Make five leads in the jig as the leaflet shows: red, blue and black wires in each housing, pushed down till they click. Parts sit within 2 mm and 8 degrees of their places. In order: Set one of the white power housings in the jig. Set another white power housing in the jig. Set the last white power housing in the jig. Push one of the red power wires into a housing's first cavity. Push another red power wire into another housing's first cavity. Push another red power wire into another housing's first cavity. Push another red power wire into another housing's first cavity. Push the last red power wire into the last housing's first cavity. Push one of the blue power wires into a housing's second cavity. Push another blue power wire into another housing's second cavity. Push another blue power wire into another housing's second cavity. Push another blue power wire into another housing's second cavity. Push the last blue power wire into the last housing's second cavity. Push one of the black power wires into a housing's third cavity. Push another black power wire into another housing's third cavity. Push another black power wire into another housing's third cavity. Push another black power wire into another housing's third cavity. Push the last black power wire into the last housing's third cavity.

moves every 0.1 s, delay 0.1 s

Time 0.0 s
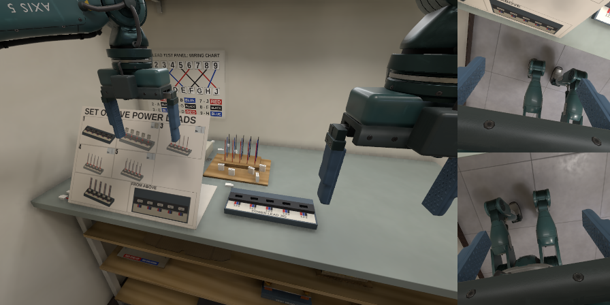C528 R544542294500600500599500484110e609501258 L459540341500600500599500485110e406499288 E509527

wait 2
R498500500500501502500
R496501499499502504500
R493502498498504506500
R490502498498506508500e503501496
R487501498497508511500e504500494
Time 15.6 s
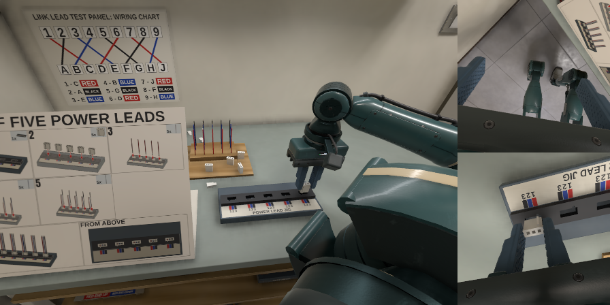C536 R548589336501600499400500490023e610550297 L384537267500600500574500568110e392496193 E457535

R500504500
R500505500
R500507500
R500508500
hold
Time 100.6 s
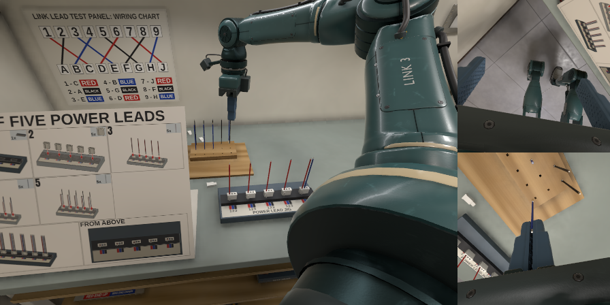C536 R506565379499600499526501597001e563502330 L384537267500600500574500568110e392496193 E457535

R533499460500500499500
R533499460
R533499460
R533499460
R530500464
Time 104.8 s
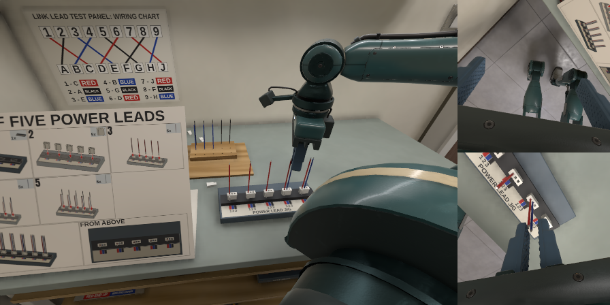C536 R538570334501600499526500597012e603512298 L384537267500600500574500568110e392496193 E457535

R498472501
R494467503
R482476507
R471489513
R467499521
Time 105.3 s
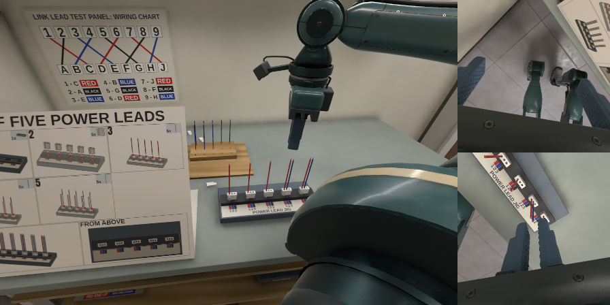C536 R531558338501600500526500597012e598511306 L384537267500600501574500568110e392496193 E457535

R469504528e473497534
R469506533
R468507539500500501500
R467507541
R467508542
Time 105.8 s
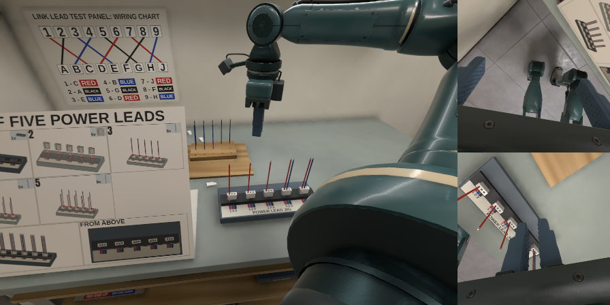C536 R514561356501600499526501596012e580503321 L384537267500600501574500568110e392496193 E457535

R468508543
R468508543500500501500
R468507543
R468508543501500501500
R472508538
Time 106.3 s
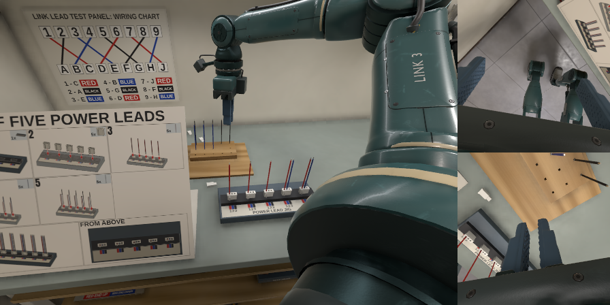C536 R497565379501600498526502596012e554501332 L384537267500600501574500568110e392496193 E457535

R476509532e466515515
R484509523
R492510513
R496507506
hold
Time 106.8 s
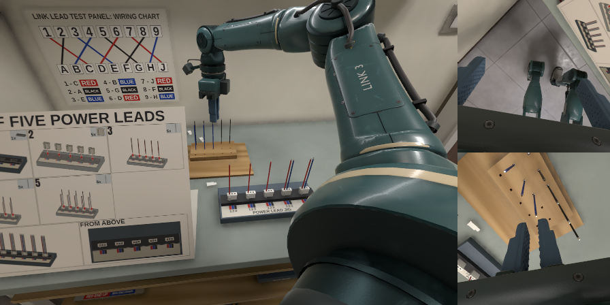C536 R489570389500600498526501596012e542506337 L384537267500600501574500568110e392496193 E457535

hold
hold
R501502500500500501500
R501505501499500501500
R501511501
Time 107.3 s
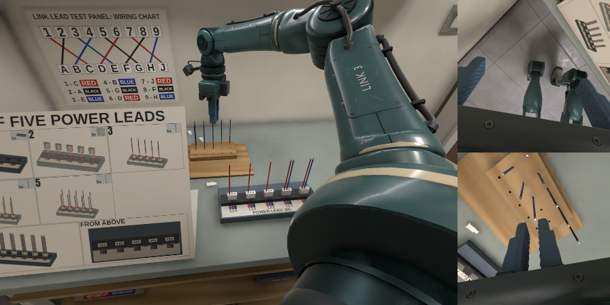C536 R489571389499600498526502596012e543507338 L384537267500600501574500568110e392496193 E457535

R500515500
R500515500
R500512500
R500507500
hold
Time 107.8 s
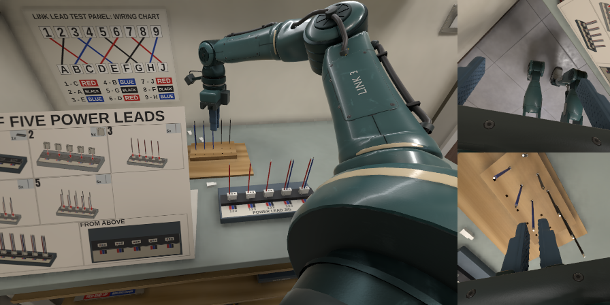C536 R489578390499600498526502596012e543509339 L384537267500600500574500568110e392496193 E457535

R500500499
R500500499500500500488
R500500500
hold
hold
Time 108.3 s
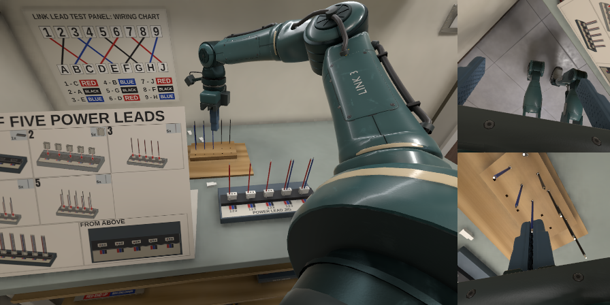C536 R489578389499600498526502596001e543509339 L384537267500600500574500568110e392496193 E457535

hold
Re497495497
Re494491496
R500498500
R500490500
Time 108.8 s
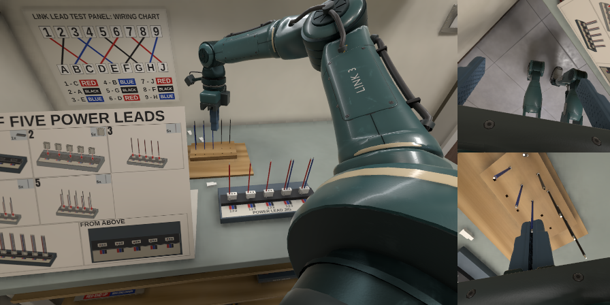C536 R489577389499600498526502596001e541507338 L384537267500600501574500568110e392496193 E457535

R501481500
R503475496
R508475490
R518481476
R528489463
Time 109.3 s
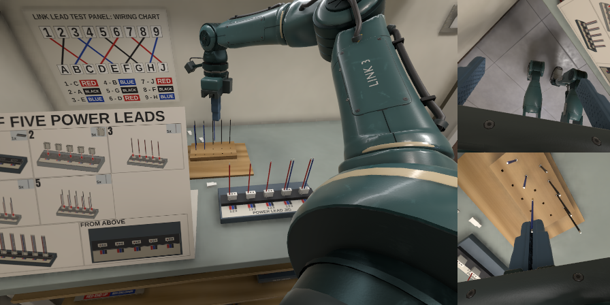C536 R493566384499600498526502596001e548502334 L384537267500600500574500568110e392496193 E457535

R533495456501500500500e551490479
R534498454
R534498454500500499500
R534499455
R534499454
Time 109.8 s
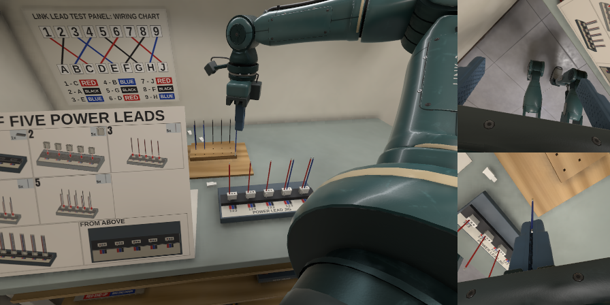C536 R511564360499600500526500597001e576502322 L384537267500600500574499568110e392496193 E457535

R533499454e544521478
R531499455500500498500
R527499459e531513475
R520500467e521505477
R512501475
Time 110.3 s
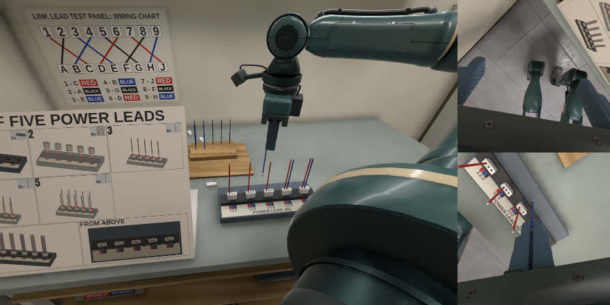C536 R525563338500600500526499597001e595510310 L384537267500600501574499568110e392496193 E457535

R505505485
R501508493
R500506497
R500502499
hold
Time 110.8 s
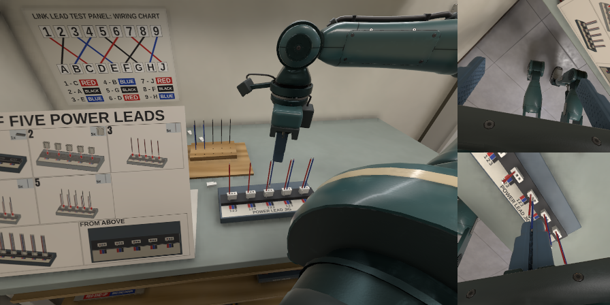C536 R527565333501600500526500597001e597511308 L384537267500600501574500568110e392496193 E457535

hold
R500502501
R500504501
R500506500
R500508500
R500510500
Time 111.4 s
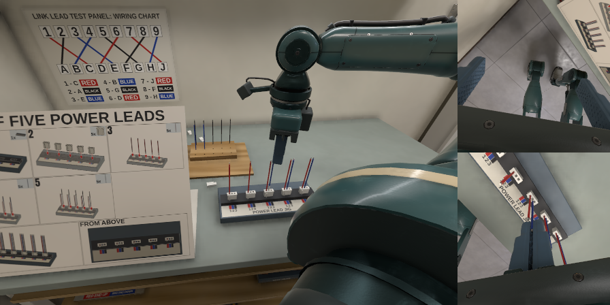C536 R527568333501600500526500597001e597512308 L384537267500600501574500568110e392496193 E457535

R500512500
R500513500
R500512500
R500510500
R500506500499500499500
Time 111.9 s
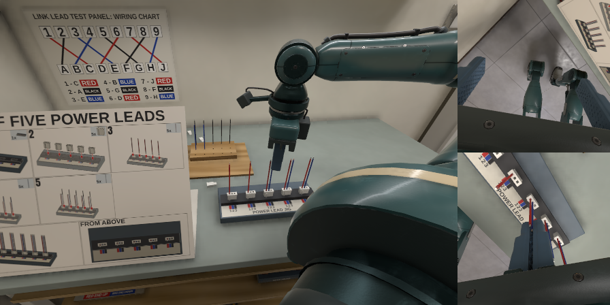C535 R527571334500600500526500597001e597513309 L384537267500600501574499568110e392496193 E457535

R501501500
R501496500
R501495499
hold
hold
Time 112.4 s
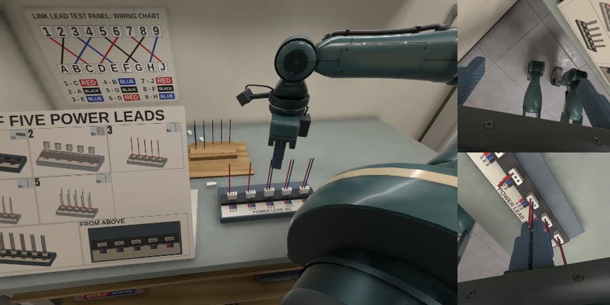C536 R527570333501600499526501597001e597512309 L384537267500600500574500568110e392496193 E457535

hold
R500503500
R500505500500500499511
R500504500
hold
hold
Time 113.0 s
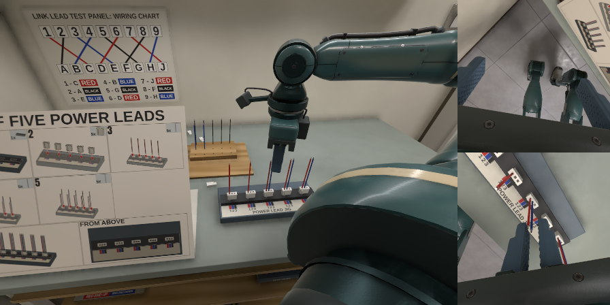C536 R527571333502600499526500597012e597513309 L384537267500600501574500568110e392496193 E457535

R501499501
R501493501
R500484500
R498474501
R496470505
R487476515e485484508
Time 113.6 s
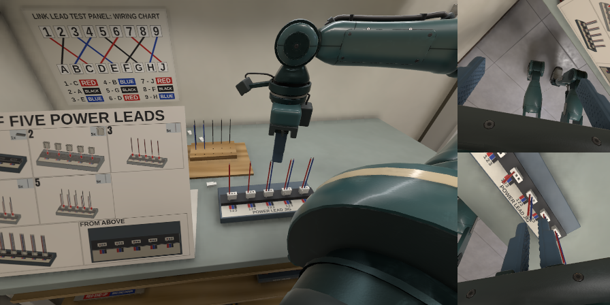C536 R525560335502600499526500597012e596510309 L384537267500600501574500568110e392496193 E457535

R477487525e475478515
R469498533500500501500e467477520
R466505537500500501500
R466508538
R466509538500500501500
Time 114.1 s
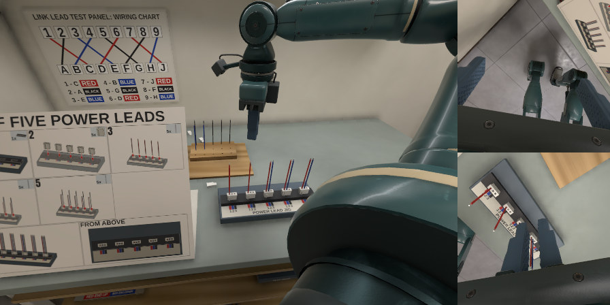C536 R510560352502600499526501597012e577499319 L384537267500600500574500568110e392496193 E457535

R466508538
R466508538
R466508538
R466508539e458512521
R468507539500500501500e462521523
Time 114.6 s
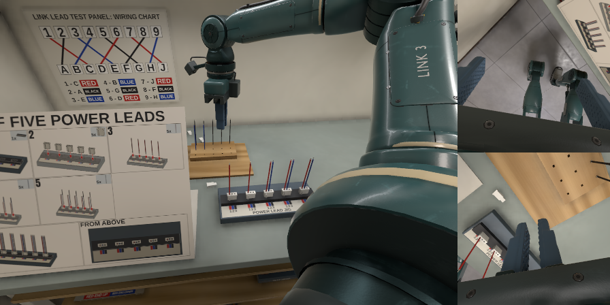C535 R492564372501600498526501597012e553499331 L384537267500600501574500568110e392496193 E457535

R472507539e462521519
R479506536
R486505529
R493506518
R498509508
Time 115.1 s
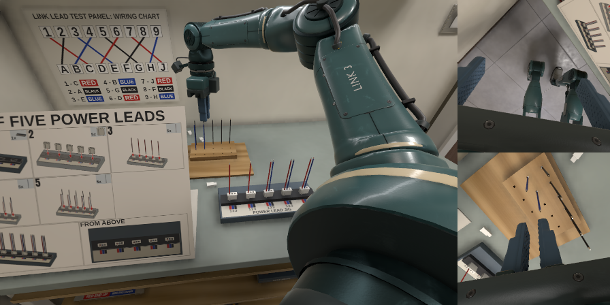C536 R482568388501600497526502597012e536507338 L384537267500600500574500568110e392496193 E457535

R500506503
hold
hold
hold
R501502500500500501500
R502505500
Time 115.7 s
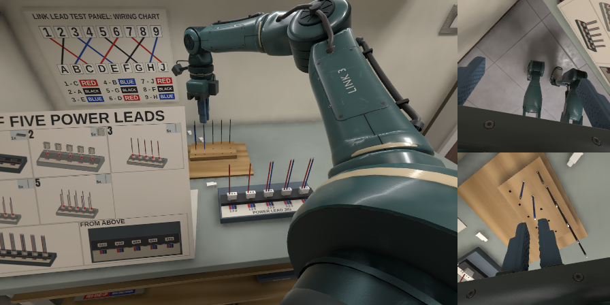C536 R482570389500600498526502597012e536508338 L384537267500600501574500568110e392496193 E457535

R501511501500500501500
R500515500
R500515500
R500513500
R500508500
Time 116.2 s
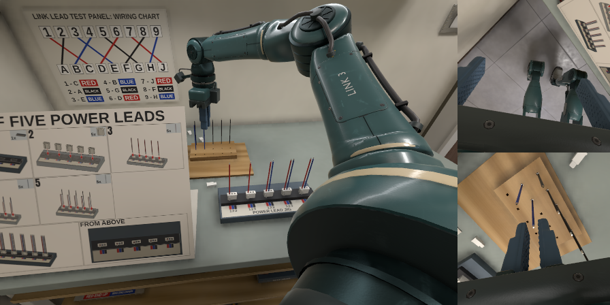C536 R482577389499600498526502597012e537510339 L384537267500600501574500568110e392496193 E457535

hold
hold
R500499500500500500488
hold
R500500500
hold
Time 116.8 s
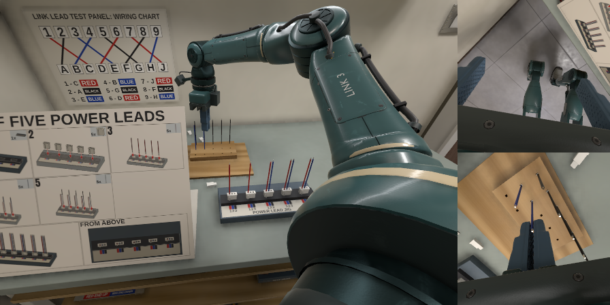C536 R482577389499600498526502597002e537510339 L384537267500600501574500568110e392496193 E457535

R500496500
R500487500
R501478498
R504474495
R510477485
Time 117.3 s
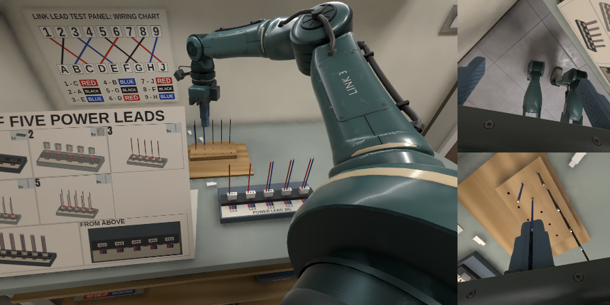C536 R483569388499600498526502597001e538507338 L384537267500600500574500568110e392496193 E457535

R520484470
R527491459
R529496455500500499500
R530499454
R530499453500501499500e546501483
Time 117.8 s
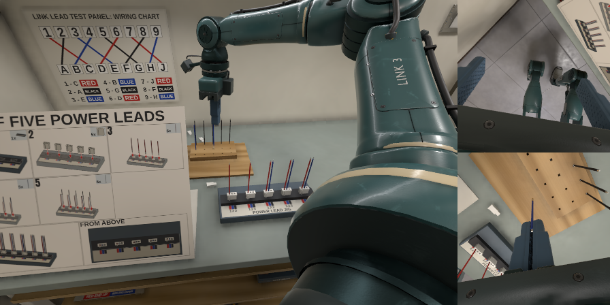C536 R494564370500600499526501597001e562503331 L384537267500600500574499568110e392496193 E457535

R530499453
R531499453500500499500
R530499454
R528499456
R522499462
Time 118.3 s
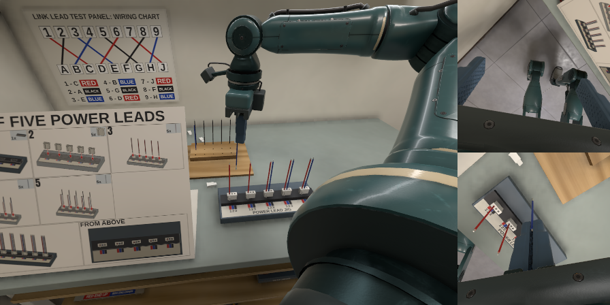C536 R510564344500600500526500596001e584512323 L384537267500600500574499568110e392496193 E457535

R514500469
R507503479
R503507489
R501508495
hold
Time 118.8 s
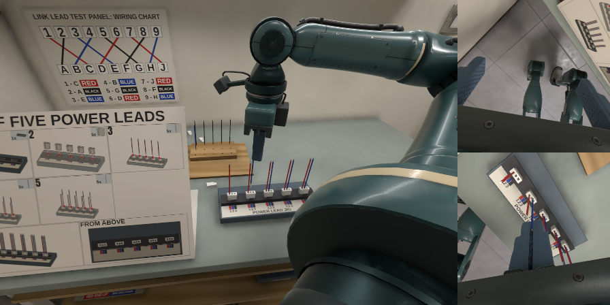C536 R515565332500600499526501596001e589518322 L384537267500600500574500568110e392496193 E457535

hold
hold
R500501501
R500503500500500499500
R499506500
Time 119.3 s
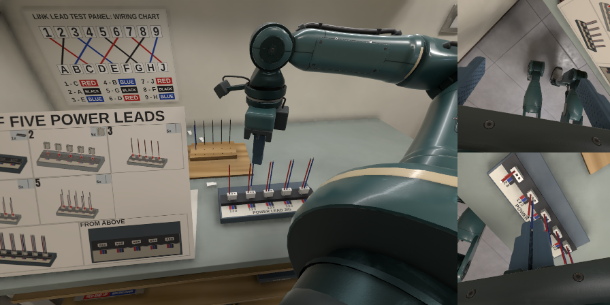C536 R515566332501600499526501596001e589518322 L384537267500600500574500568110e392496193 E457535

R499508500
R500511500
R500512500
R500513500
R500512500500500500500
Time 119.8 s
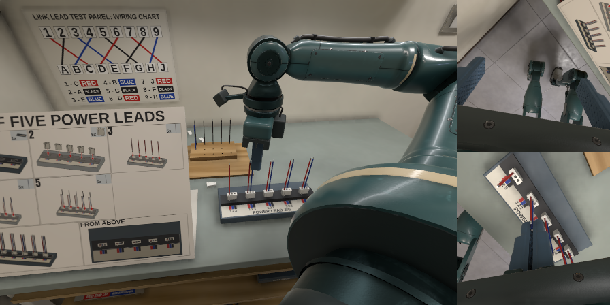C535 R515571332501600500526500596001e589520323 L384537267500600501574499568110e392496193 E457535

R500509500
R501506500
R501501500
R501497500
R501496500
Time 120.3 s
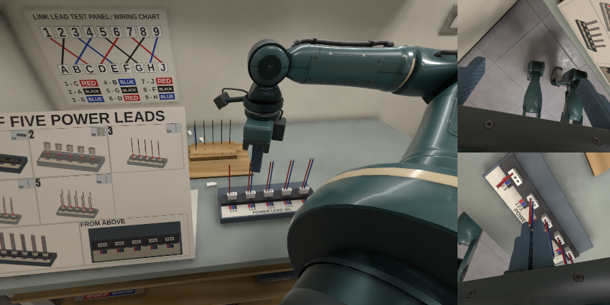C536 R515571332501600499526500596001e589520323 L384537267500600500574500568110e392496193 E457535

hold
R500499500
hold
hold
R500502500
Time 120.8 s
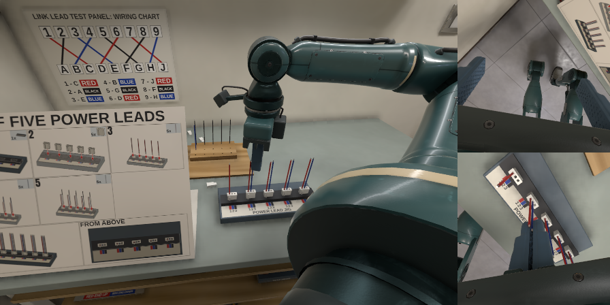C536 R515570332501600499526500596001e589520322 L384537267500600501574500568110e392496193 E457535

R500505500500500500511
hold
hold
hold
R500499500
R500493500
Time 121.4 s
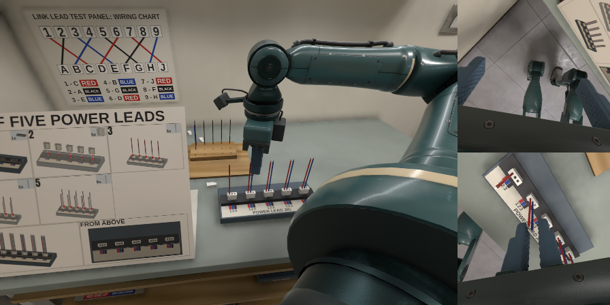C536 R515572332501600499526500596012e589520323 L384537267500600500574500568110e392496193 E457535

R500484501
R499474502
R496468505
R487474516500502500500
R478485528500504500500
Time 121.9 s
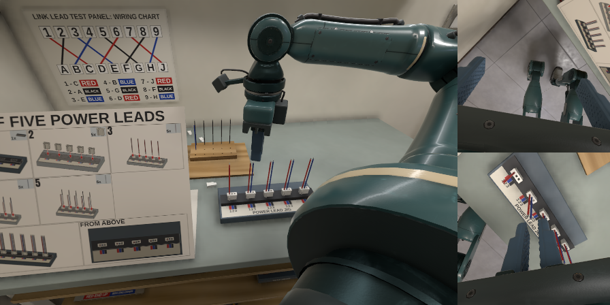C536 R514560334501600500527500596012e586510321 L384537267500600501574500568110e392496193 E457535

R472496537500505500500
R470502540500506500500
R469505541500506500500
R469505542500506500500
R469505542500505501500
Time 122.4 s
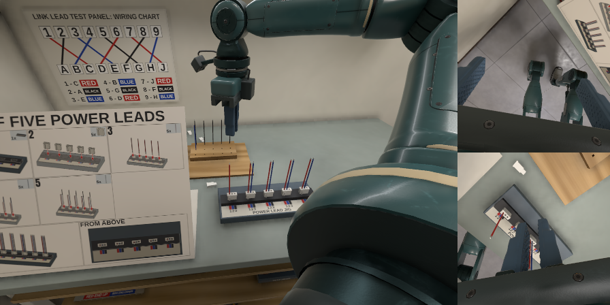C536 R497559357502600498538501593012e564498326 L384537267500600501574500568110e392496193 E457535

R469506542500505501500
R469505542500506501500e458509517
R469505542501506501500e458516518
R471507540500506500500
R474509537500505500500
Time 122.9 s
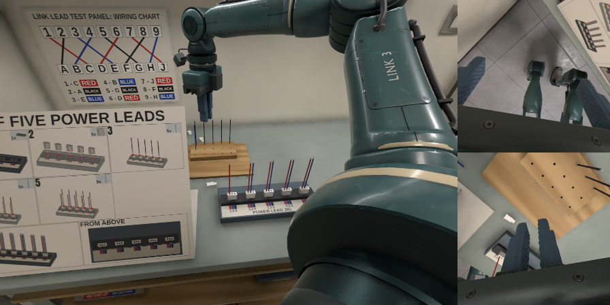C536 R482561377501600498546501589012e540502335 L384537267500600501574500568110e392496193 E457535

R480513528501504500500
R487517519501503500500
R494515510
R499512504
R501507501
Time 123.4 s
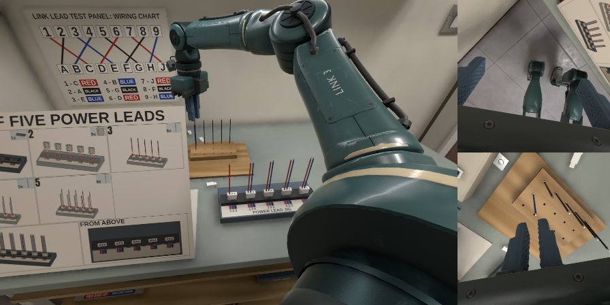C536 R474569388501600498550501586012e528509338 L384537267500600500574500568110e392496193 E457535

hold
hold
hold
R500508500500500501500
R500517500
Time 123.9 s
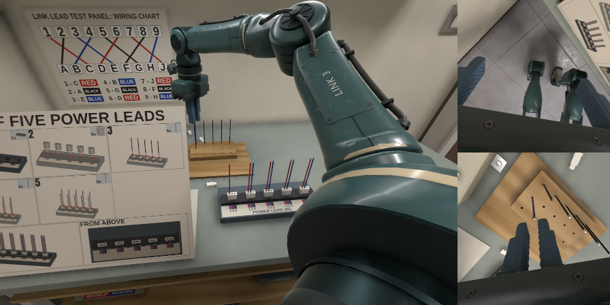C535 R474571388501600498550501586012e529509338 L384537267500600501574500568110e392496193 E457535

R501519500
R501515500
R500508500
hold
R500500500
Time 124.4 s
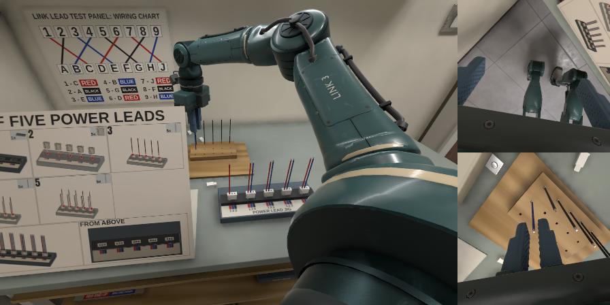C536 R474577388500600498550501586012e530512339 L384537267500600500574500568110e392496193 E457535

R500500500500500501488
hold
hold
hold
R500495500
R500486500
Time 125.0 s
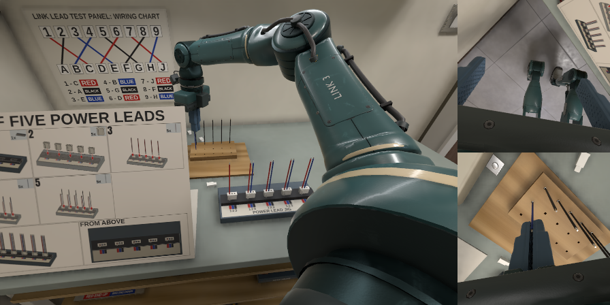C536 R474577388499600498550502586001e530511339 L384537267500600500574500568110e392496193 E457535

R501476500
R501468500
R505469491500499499500
R512477477500497499500
R520486465500495500500
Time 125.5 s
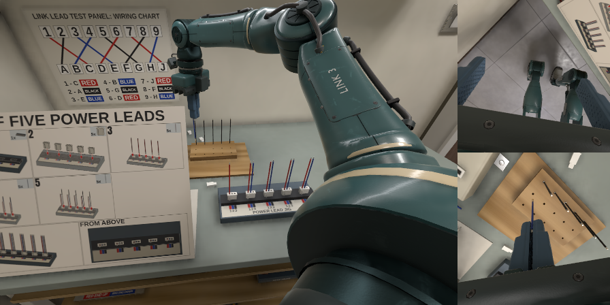C536 R476564385500600498549501587001e535505336 L384537267500600500574500568110e392496193 E457535

R524493456500494500500
R526497451500494500500
R526499450500494499500
R527499450500494499500
R527499450500494499500
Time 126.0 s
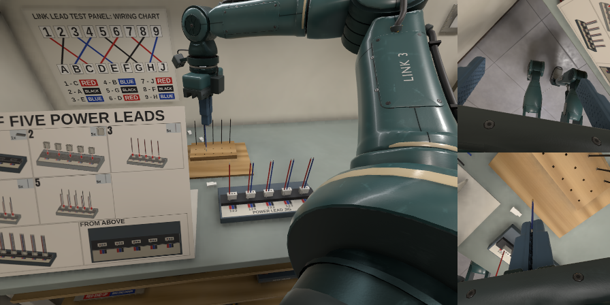C536 R488560361500600500539500592001e560500330 L384537267500600500574499568110e392496193 E457535

R527500450499493500500
R526500451499493500500
R523503457500494499500
R518508465500496499500
R512512477499497499500
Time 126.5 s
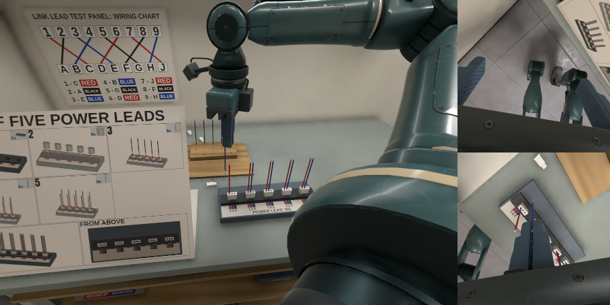C535 R502561334500600501528499596001e577505325 L384537267500600501574499568110e392496193 E457535

R506514490
R502511497
hold
hold
hold
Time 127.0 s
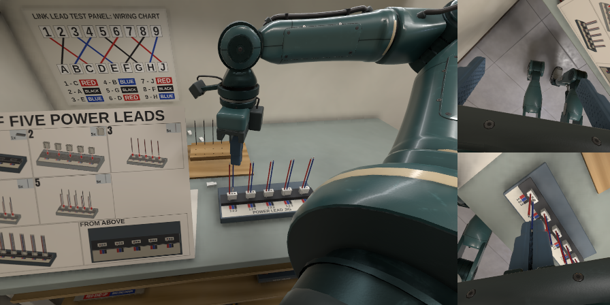C536 R504565331501600500526500596001e579508325 L384537267500600501574500568110e392496193 E457535

R499502500500500501500
R499504500
R500506500
R500508500
R500511500
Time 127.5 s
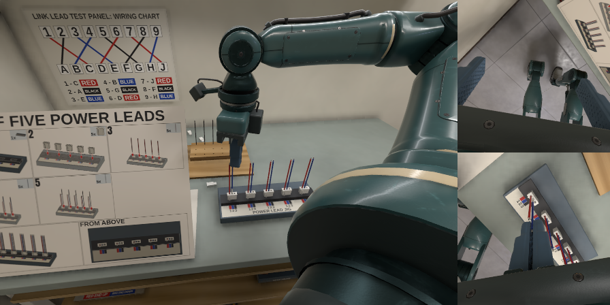C536 R504568331500600500526500596001e579509325 L384537267500600501574500568110e392496193 E457535

R500512500
R500513500
R500512500
hold
hold
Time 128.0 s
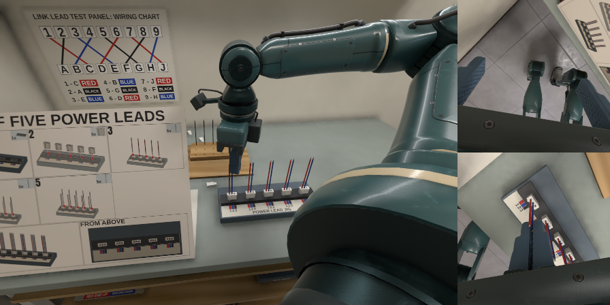C535 R504572331500600500526500596001e579510326 L384537267500600501574499568110e392496193 E457535

R501501500
R501496500
R500495500
hold
hold
hold
